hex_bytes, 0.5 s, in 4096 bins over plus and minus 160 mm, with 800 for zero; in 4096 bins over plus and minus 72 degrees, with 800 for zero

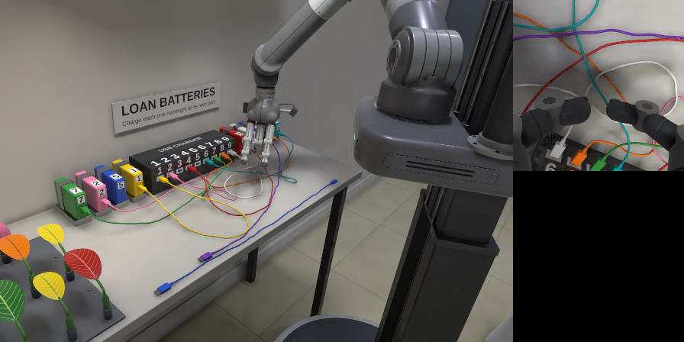R 57 511 1137, 3 100 -7, -20 -7 -98, 14, tips 0 -20 157, 30 123 159, 0 18 160, -30 122 159. Base. Camera 608, 4 46 89, 100 -8 0

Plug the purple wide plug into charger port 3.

791DE686A81780D630E8B800800800800800800800800800800800800800800800
